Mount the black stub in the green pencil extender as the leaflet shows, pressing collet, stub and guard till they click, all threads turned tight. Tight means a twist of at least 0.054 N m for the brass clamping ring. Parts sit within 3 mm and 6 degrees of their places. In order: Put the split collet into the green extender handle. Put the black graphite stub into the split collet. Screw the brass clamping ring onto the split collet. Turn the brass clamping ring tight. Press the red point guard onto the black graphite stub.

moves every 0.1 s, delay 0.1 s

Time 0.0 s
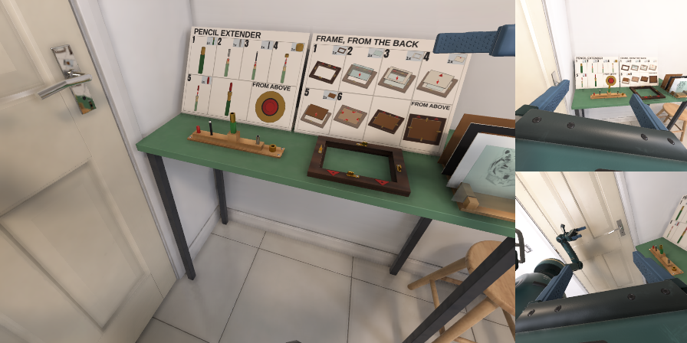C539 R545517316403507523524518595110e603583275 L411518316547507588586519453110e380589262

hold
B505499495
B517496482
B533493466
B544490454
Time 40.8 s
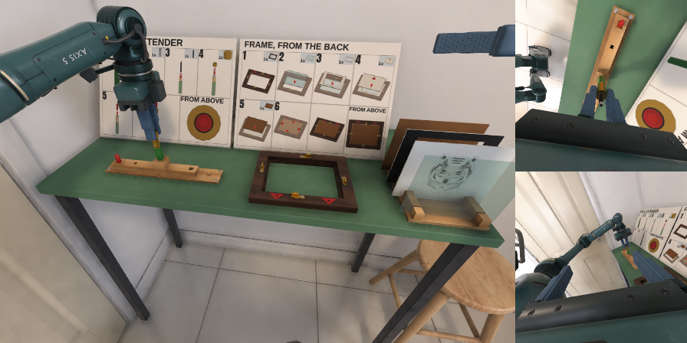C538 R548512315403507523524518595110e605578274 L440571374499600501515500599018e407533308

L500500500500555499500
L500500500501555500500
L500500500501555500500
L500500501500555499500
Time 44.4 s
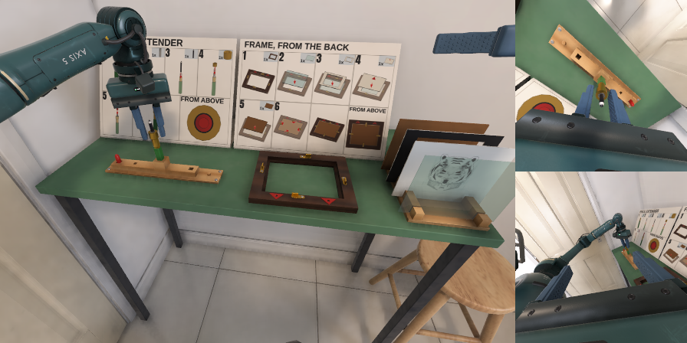C538 R548512315403507523524518595110e605578274 L440571374499600500410499456028e407533308

L500500500500445500500
L500500500500445500500
L500500500500445500500
L500500500500445501500
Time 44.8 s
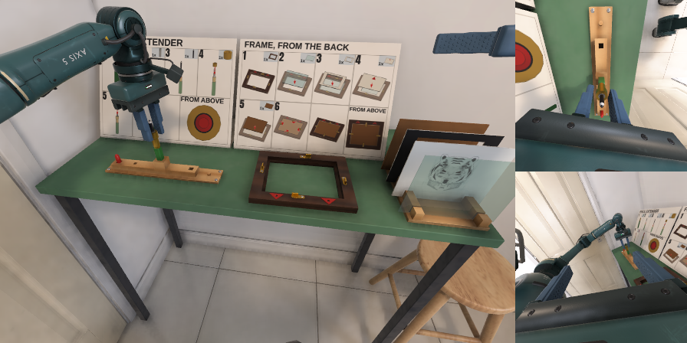C538 R548512315403507523524518595110e605578274 L440571374499600501472500404028e407533308

L500500500500445500500
L500501500500445500500
L500501500500445500500e499498499
L500500500499445500500
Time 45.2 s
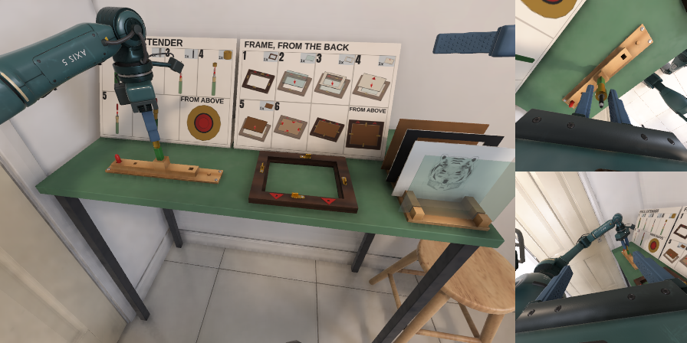C538 R548512315403507523524518595110e605578274 L440571374499600501552501415028e407534308

L500499500499445500500
L500500500500445500500
L500500500500445501500
L500500500500445501500
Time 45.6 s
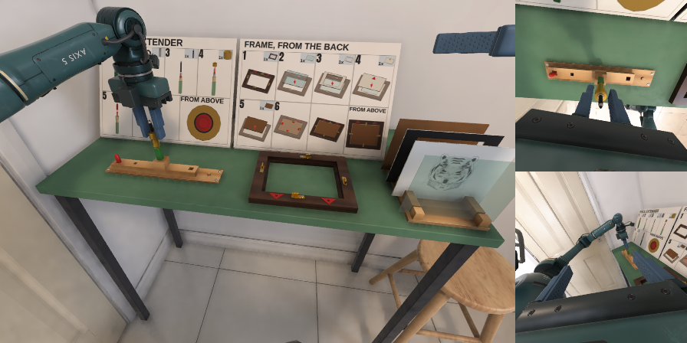C538 R548512315403507523524518595110e605578274 L440571374499600501598501481028e407533308

L500500500500445500500
L500500500500445500500
L500500499500445500500
L501500500500445500500
